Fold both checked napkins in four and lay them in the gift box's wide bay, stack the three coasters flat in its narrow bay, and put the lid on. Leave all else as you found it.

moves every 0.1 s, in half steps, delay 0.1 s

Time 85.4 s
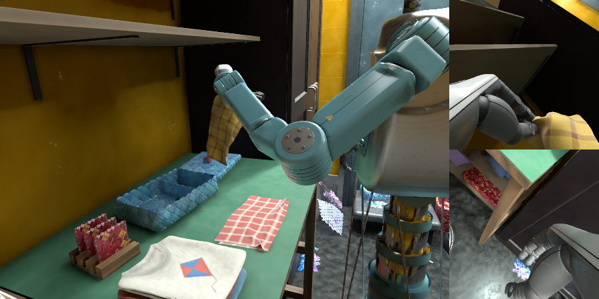C517 R633624559532594487413534536042t515518624i521575626m504575625e666508584 L496528495485557581510582444000t514466624i521453624m505454625e533547383

hold
hold
hold
hold
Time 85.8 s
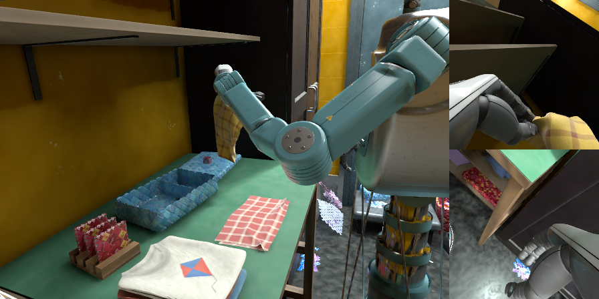C517 R633624559532594487413534536042t515518624i521575626m504575625e666508584 L496528495485557581510582444000t514466624i521453624m505454625e533547383

hold
hold
hold
hold
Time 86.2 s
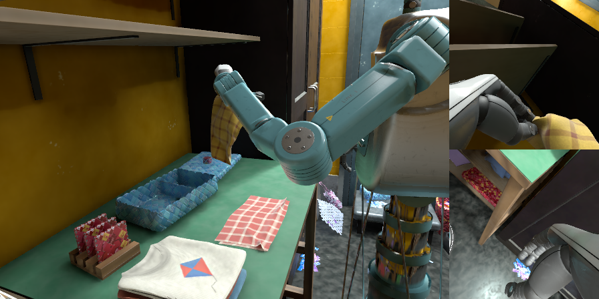C517 R633624559532594487413534536042t515518624i521575626m504575625e666508584 L496528496485557581510582444000t514466624i521453624m505454625e533547383

hold
hold
hold
hold
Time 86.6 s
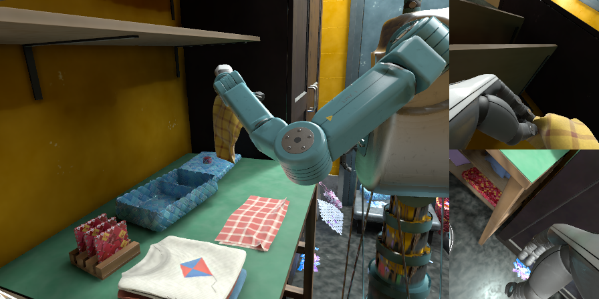C517 R633624559532594487413534536042t515518624i521575626m504575625e666508584 L496528496485557581510582444000t514466624i521453624m505454625e533547383

hold
hold
hold
hold
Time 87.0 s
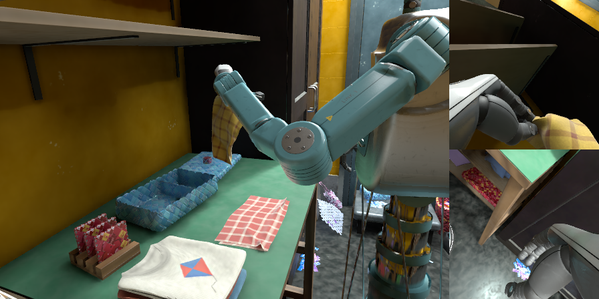C517 R633624559532594487413534536042t515518624i521575626m504575625e666508584 L496528496485557581510582444000t514466624i521453624m505454625e533547383

hold
hold
hold
hold
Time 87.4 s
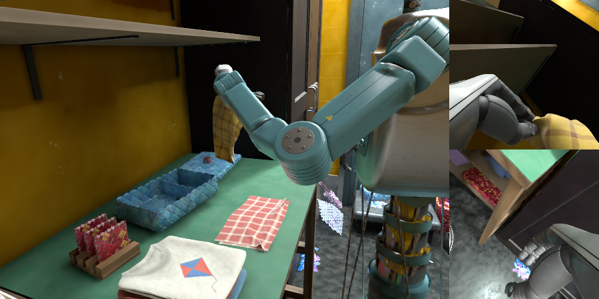C517 R633624559532594487413534536042t515518624i521575626m504575625e666508584 L496528496485557581510582444000t514466624i521453624m505454625e533547383

hold
hold
hold
hold
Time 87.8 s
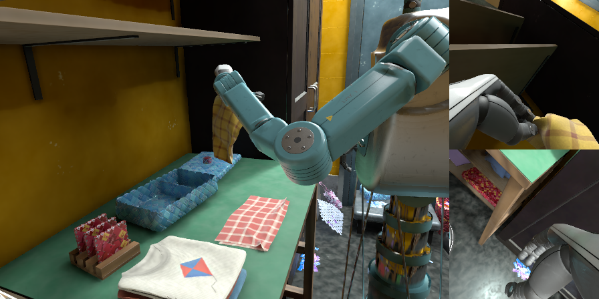C517 R633624559532594487413534536042t515518624i521575626m504575625e666508584 L496528496485557581510582444000t514466624i521453624m505454625e533547383

hold
hold
hold
hold
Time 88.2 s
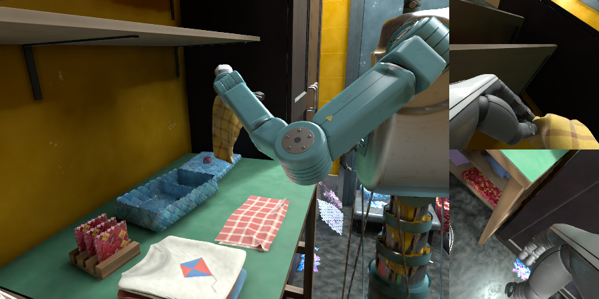C517 R633624559532594487413534536042t515518624i521575626m504575625e666508584 L496528496485557581510582444000t514466624i521453624m505454625e533547383

hold
hold
hold
hold
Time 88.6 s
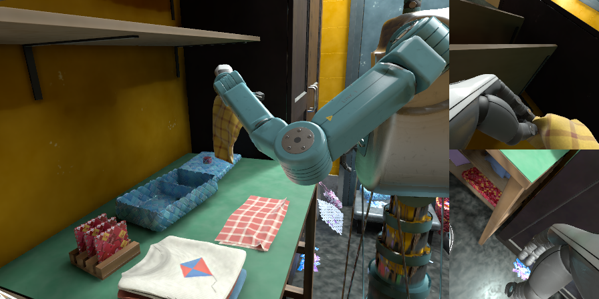C517 R633624559532594487413534536042t515518624i521575626m504575625e666508584 L496528496485557581510582444000t514466624i521453624m505454625e533547383

R482484502500496508500
R462466505502492518500
R444448507502488526500
R434438509504484530500
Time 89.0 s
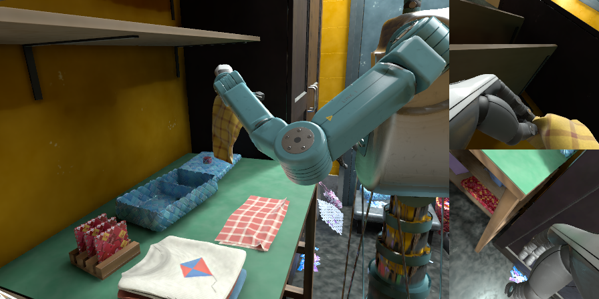C517 R626617560522597489408524531042t515518624i521575626m504575625e668504584 L496528496485557581510582444000t514466624i521453624m505454625e533547383

R426432509504482534500
R426432509502484536500
R422436505502484536500
R420442501502482536500
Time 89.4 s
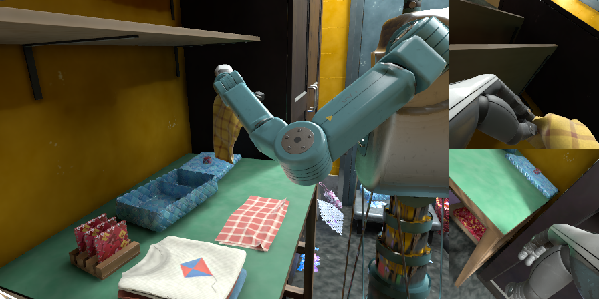C517 R609603562498600492402499519042t515518624i521575626m504575625e671497582 L496528495485557581510582444000t514466624i521453624m505454625e533547383

R414450491504482536500
R410460483504482536500
R406468475504482536500
R406472471502484536500
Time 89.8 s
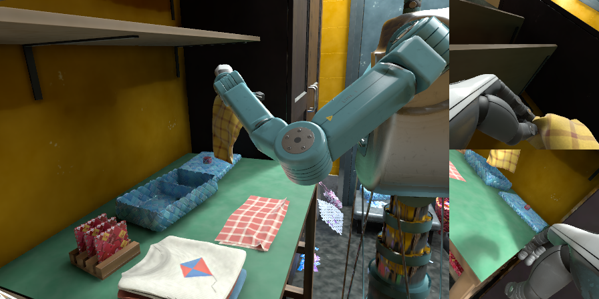C517 R590594558474596492404474506042t515518624i521575626m504575625e670501583 L496528496485557581510582444000t514466624i521453624m505454625e533547383

R406474469502484536500
R406474471504484536500
R406474471504484536500
R408474471502482536500
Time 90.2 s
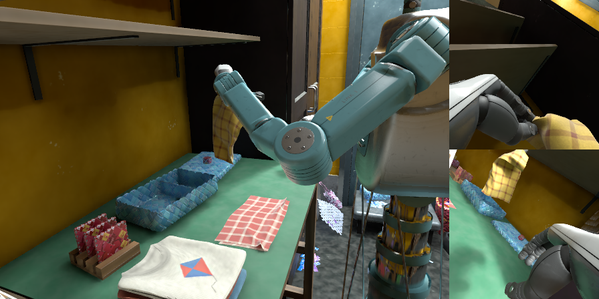C517 R569588552451586489414450494042t515518624i521575626m504575625e661512586 L496528496485557581510582444000t514466624i521453624m505454625e533547383

R412476473502484534500
R418478475504486532500
R434482479502488526500
R454488485502492518500
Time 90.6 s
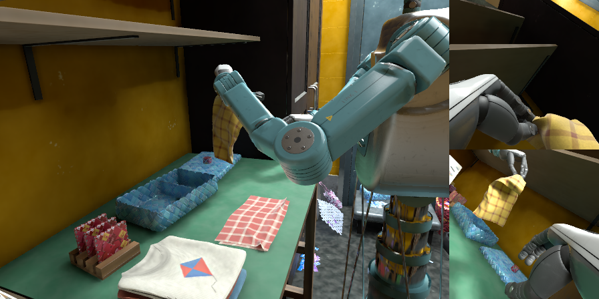C517 R552583546434573484428432485042t515518624i521575626m504575625e651522586 L496528496485557581510582444000t514466624i521453624m505454625e533547383

R476494492502496510500
R492498498
R500500500500500500500
hold
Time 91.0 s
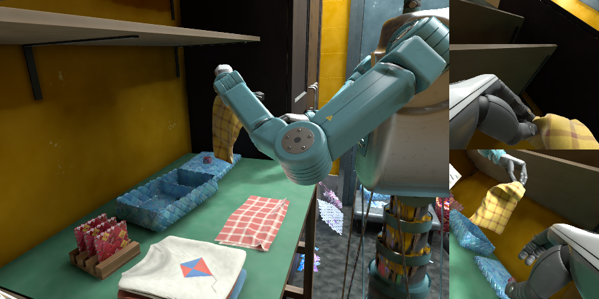C517 R548582545431571483432429483042t515518624i521575626m504575625e649524586 L496528496485557581510582444000t514466624i521453624m505454625e533547383

R504502502500500498500 L502502504
R524506510500502492500 L514506520496496498500
R548510523502506482500 L529512536492492498500
R574516533504510474500 L539514549490490498500
R589522541504512468500 L541516553490490498500
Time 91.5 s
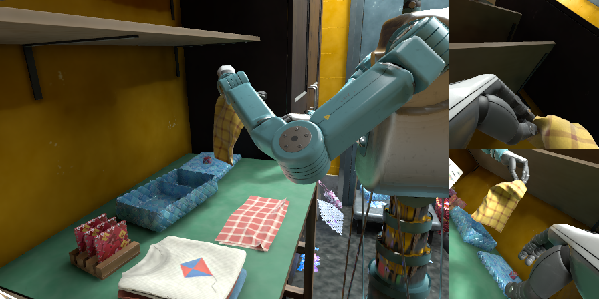C517 R555584548437577486425436484042t515518624i521575626m504575625e655518586 L500530501483560578513580441000t514466624i521453624m505454625e533549388

R597524545504512466500 L539516555490488498500
R597524545504512464500 L539516555488488496500
R595522543504512464500 L539516555488488496500
R591522541504512466500 L539516553488488498500
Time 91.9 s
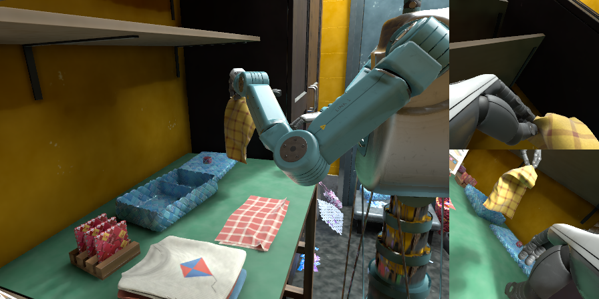C517 R576589558457590494410457490042t515518624i521575626m504575625e667505584 L508534512479567571520574436000t514466624i521453624m505454625e538556403

R574518533504510474500 L541516553488488498500
R554514525502506480500e524476488 L541516555490488498500e513504560
R528508514 L539518557490488498500e499488552
R508502506500502496500 L537516557490488498500e503486556
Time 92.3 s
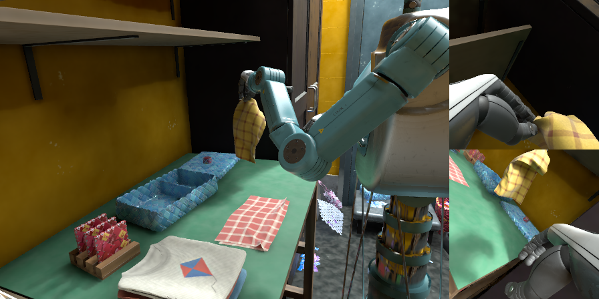C517 R591593565473596498404473495042t515518624i521575626m504575625e672499582 L516538523475573564528569433000t514466624i521453624m505454625e541558416

L537516563490486496500
R500500500 L539518569492486496500e529494576
L541520571492484496500e517480570
L537518571492484496500e509466568
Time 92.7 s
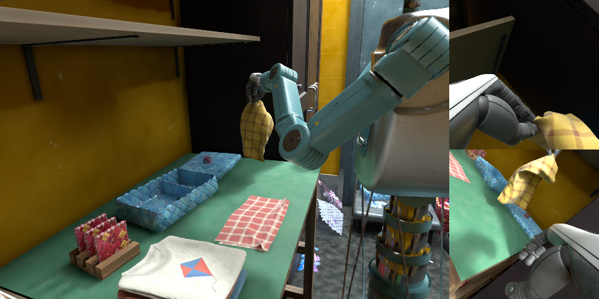C517 R591593565474597499404474495042t515518624i521575626m504575625e672499582 L524542537471578556537563432000t514466624i521453624m505454625e545555431

L537518573492484496500e509460568
L535522568494484498500e509458566
L523532548496486498500e507468544
L506542522496490498500e500482518
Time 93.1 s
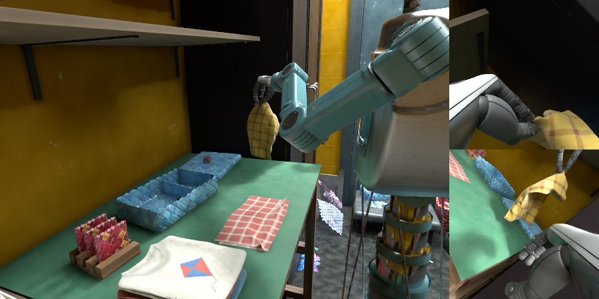C517 R591593565474597499403474495042t515518624i521575626m504575625e672499582 L531547551467581548546559433000t514466624i521453624m505454625e547547444

L490548496498494498500e482490490
L480550476500496500500e466492470
L474550466500498500500e461490459
L473548462500498500500e463492457
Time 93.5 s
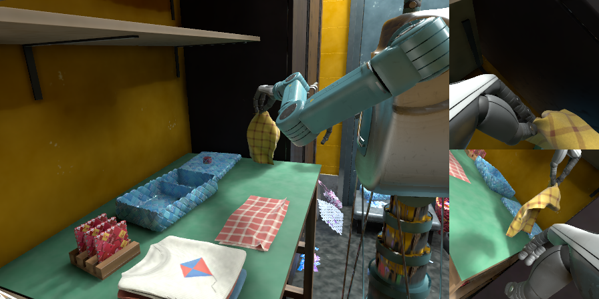C517 R591593565474597499404474495042t515518624i521575626m504575625e672499582 L529557550465582546550558435000t514466624i521453624m505454625e542545439

L473548460e473502458
L473548460500498498500
L473550460498498498500
L473548460498498500500
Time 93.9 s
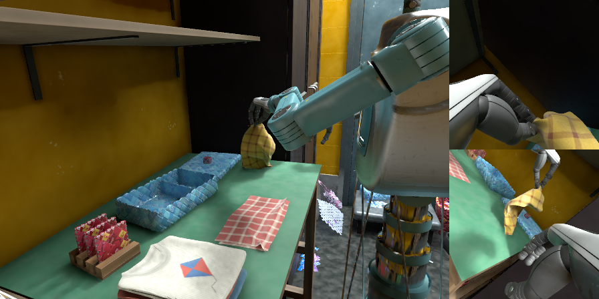C517 R591593565474597499404474495042t515518624i521575626m504575625e672499582 L523567541465582545551557436000t514466624i521453624m505454625e538548430

L471548460500498500500
L473548462500498500500
L473548462500498500500e497516460
L473548460500498500500e497514462
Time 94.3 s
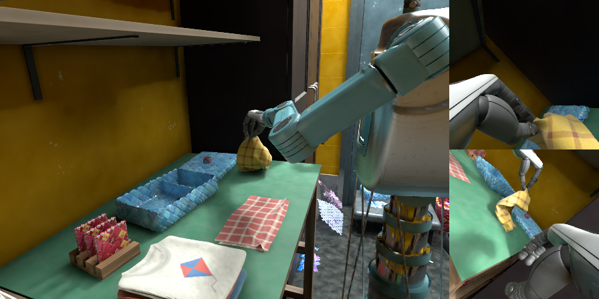C517 R591593565474597499404474495042t515518624i521575626m504575625e672499582 L517577533464582544552557436000t514466624i521453624m505454625e538552421

L471548460500498500500e501514462
L473548460500498500500e504514464
L475546462500496500500
L475542464
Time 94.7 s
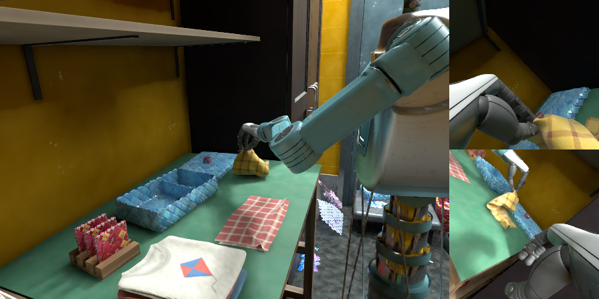C517 R591593565474597499404474495042t515518624i521575626m504575625e672499582 L511587524463582544553557437000t514466624i521453624m505454625e538555413

L476540466500498500500
L476538466500498500500
L476536466500496500500
L476536466
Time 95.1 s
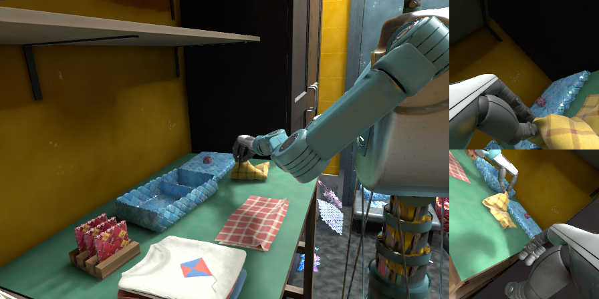C517 R591593565474597499404474495042t515518624i521575626m504575625e672499582 L506596517462582543554557438000t514466624i521453624m505454625e540558408

L478536468500498500500
L480532472500498500500e502504482
L488518484500498500500
hold
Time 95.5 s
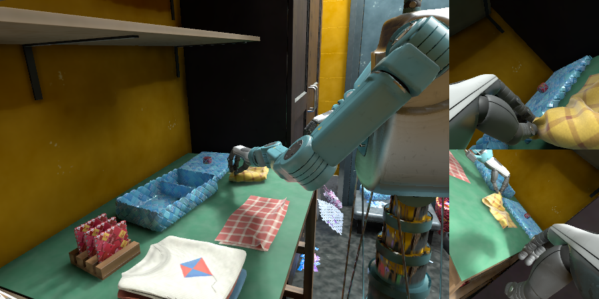C517 R591593565474597499404474495042t515518624i521575626m504575625e672499582 L502603510462582543555557439000t514466624i521453624m505454625e541559404

hold
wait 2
L500500498
L498500482
L494502466
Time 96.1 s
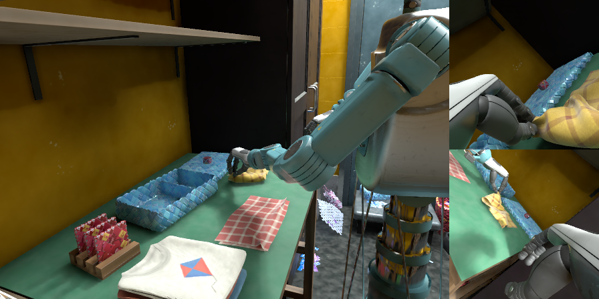C517 R591593565474597499404474495042t515518624i521575626m504575625e672499582 L502603509461582542555557439000t514466624i521453624m505454625e541559403

L493504458
L493504458
L495504460
L495502462
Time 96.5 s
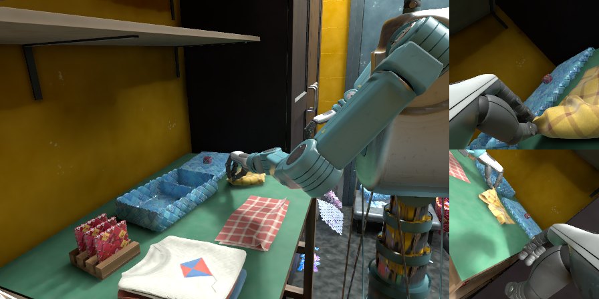C517 R591593565474597499404474495042t515518624i521575626m504575625e672499582 L500604500461582542555557439000t514466624i521453624m505454625e541559394

L496502476
hold
hold
L500500500
hold
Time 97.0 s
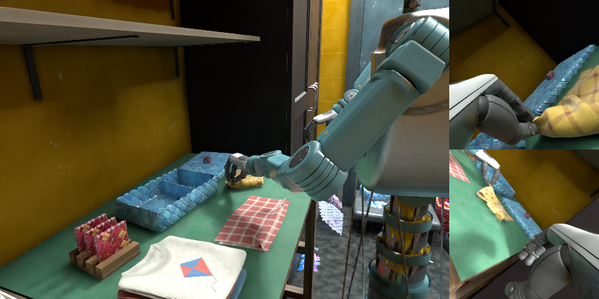C517 R591593565474597499404474495042t515518624i521575626m504575625e672499582 L500604497461582542555557439000t514466624i521453624m505454625e542559392

R488498496t500505501i500493500m500495500
R464492490500502498500
R444488481500504494500t500505500i500493500m500495500
R432486475500506494500t500506500i500496500m500495500
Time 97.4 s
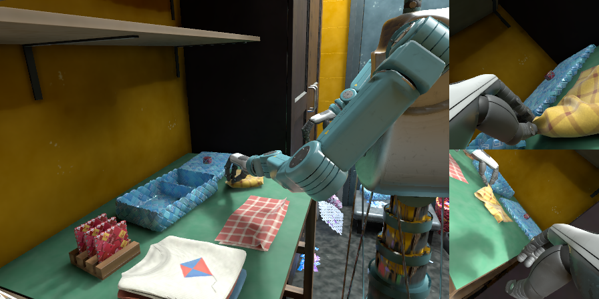C517 R585592563476597499403476497032t516522625i521569626m504570625e668501583 L500604497461582542555557439000t514466624i521453624m505454625e542559392

R426484473500506494500t500504499i500496499m500499500
R418482471500506492500t499501500i500499500m500498500
R412482469500508492500t500502500i500499500
R406486467498508492500t499500500i500501500e440596503
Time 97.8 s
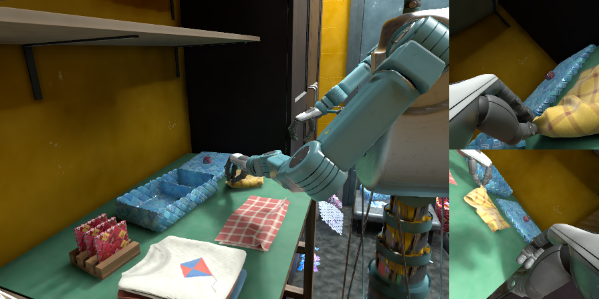C517 R568588557481598500402481502026t515526624i521566626m504568625e659513586 L500604497461582542555557439000t514466624i521453624m505454625e542559392

R400494469498508490500t500502500m500499500
R402508471498508490500t500501500m500499500
R398518473500506492500
R400530475500508492500
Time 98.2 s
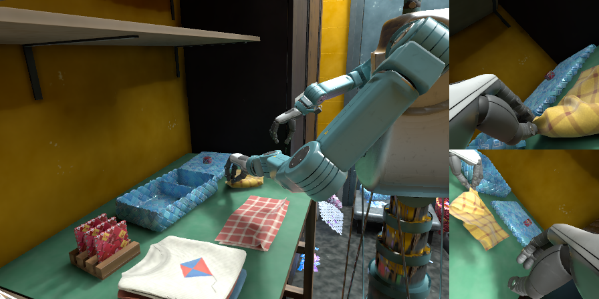C517 R547589550488599500401488507024t515527624i521566625m504567625e641534584 L500604497461582542555557439000t514466624i521453624m505454625e542559391

R402534477500508492500
R402534477500508492500
R402536479500508492500
R406536479500508492500e403526451
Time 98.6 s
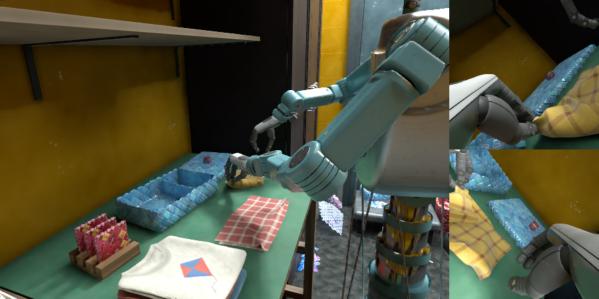C517 R527597545495600500401495513024t515527624i521567625m504567625e619546574 L500604497461582542555557439000t514466624i521453624m505454625e542559392

R410534481502508494500e409514449
R426528485502506496500
R446520489500504498500
R470512496
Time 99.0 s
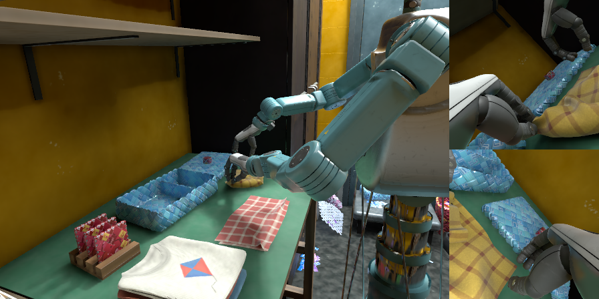C517 R511603541500600500401500517024t515527624i521567625m504567625e603548565 L500604497461582542555557439000t514466624i521453624m505454625e542559392

R488504500502502500500
hold
hold
hold
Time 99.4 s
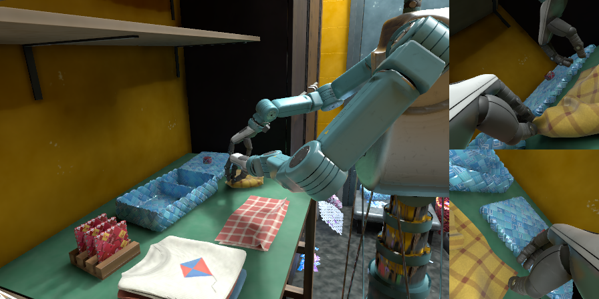C517 R510603541500600501402500518024t515527624i521567625m504567625e602548563 L500604497461582542555557439000t514466624i521453624m505454625e542559392

hold
R500502502
hold
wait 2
R500524500
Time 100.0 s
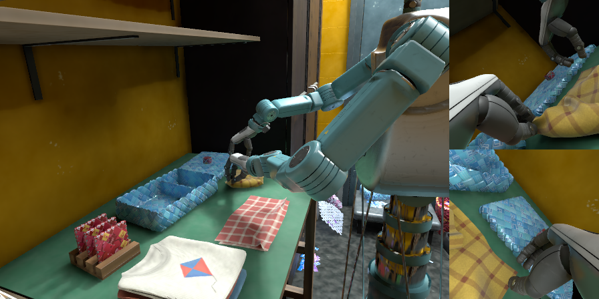C517 R510603541500600501402500518024t515527624i521567625m504567625e602548564 L500604497461582542555557439000t514466624i521453624m505454625e542559392

R500546500
R500552500
R500540500
R500524500
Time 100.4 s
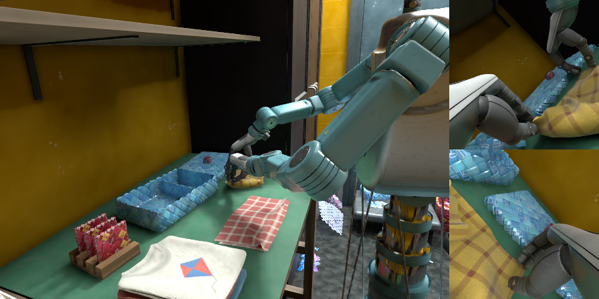C517 R510612541500600500402500518024t515527624i521567625m504567625e602551561 L500604497461582542555557439000t514466624i521453624m505454625e542559392

hold
hold
hold
Rt500505500i500495500m500495500
hold
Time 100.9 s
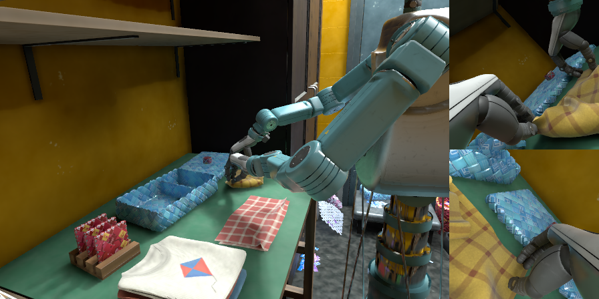C517 R509612541500600500402500517024t515527624i521566625m504566625e602551560 L500604497461582542555557439000t514466624i521453624m505454625e542559392

Rt500505500i500495500m500495500
Rt501506500i500495500m500495500
Rt501506500i500495500m500495500
Rt501501500i500495500m500495500
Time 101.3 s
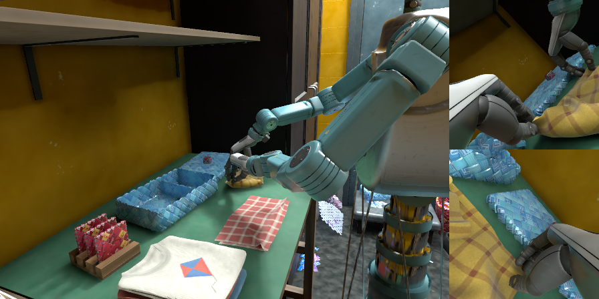C517 R509612541500600500402500517013t514531625i521559626m504559626e602551560 L500604497461582542555557439000t514466624i521453624m505454625e542559392

Ri500494500m500495500
Ri500494500m500495500
Ri500494500m500494500
Ri500494499m500494500
